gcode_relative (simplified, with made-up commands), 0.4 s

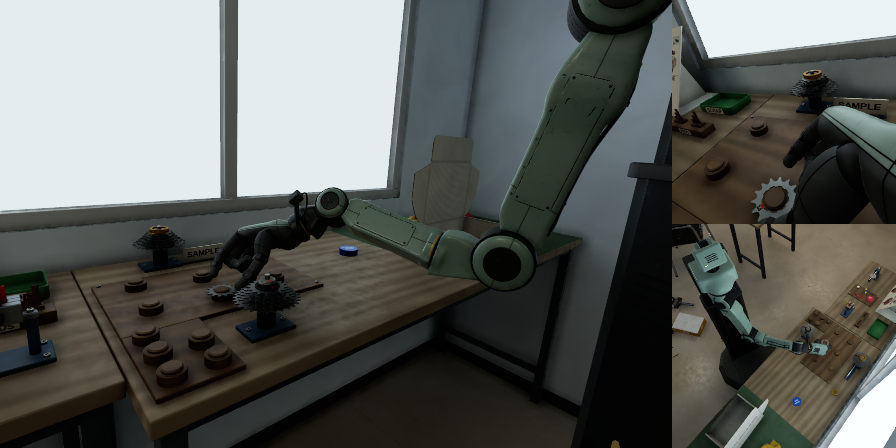R 412 499 42, -37 61 -70, 85 53 2, 43, tips 19 13 149, 19 99 149, 8 52 89, -13 49 79. Base. Camera -327 555 331, 91 -35 -23, -34 -94 6

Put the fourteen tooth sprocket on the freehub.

G91 G1 X-4.4 Y6.5 Z-18.1 A0.0 B0.0 C0.0 S42.9
